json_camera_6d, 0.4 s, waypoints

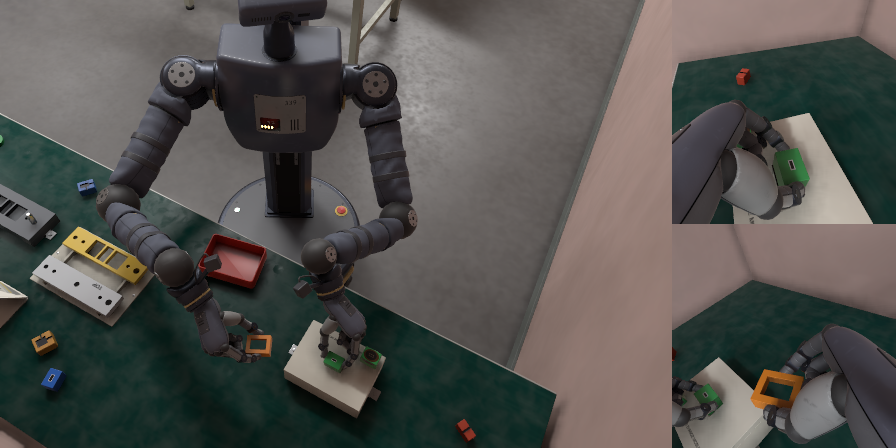R -158 239 1074, 73 38 56, -2 84 -54, 18, tips 15 24 124, 14 69 125, 6 45 62, -10 43 56, -22 41 51. L -1 282 1140, -27 88 38, -89 -38 26, 20, tips 15 -22 124, 15 -69 125, 6 -45 63, -10 -42 56, -22 -42 51. Camera 1198, 5 -54 -84
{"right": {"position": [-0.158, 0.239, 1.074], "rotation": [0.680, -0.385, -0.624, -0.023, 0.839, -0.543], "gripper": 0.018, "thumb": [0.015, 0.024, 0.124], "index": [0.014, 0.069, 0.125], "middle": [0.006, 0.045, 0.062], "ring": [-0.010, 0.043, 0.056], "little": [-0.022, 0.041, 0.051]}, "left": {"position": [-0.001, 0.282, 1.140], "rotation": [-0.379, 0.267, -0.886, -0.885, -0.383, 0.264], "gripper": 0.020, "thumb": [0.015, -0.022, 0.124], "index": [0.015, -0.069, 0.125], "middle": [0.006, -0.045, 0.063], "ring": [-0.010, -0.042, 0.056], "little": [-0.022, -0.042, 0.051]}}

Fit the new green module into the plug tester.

{"right": {"position": [-0.158, 0.239, 1.074], "rotation": [0.680, -0.385, -0.624, -0.023, 0.839, -0.543], "gripper": 0.003, "thumb": [0.019, 0.064, 0.107], "index": [0.023, 0.028, 0.105], "middle": [0.006, 0.044, 0.063], "ring": [-0.011, 0.042, 0.056], "little": [-0.021, 0.041, 0.051]}, "left": {"position": [0.002, 0.284, 1.147], "rotation": [-0.318, 0.212, -0.924, -0.886, -0.414, 0.210], "gripper": 0.004, "thumb": [0.017, -0.045, 0.118], "index": [0.018, -0.047, 0.118], "middle": [0.006, -0.045, 0.063], "ring": [-0.011, -0.042, 0.056], "little": [-0.022, -0.042, 0.051]}}
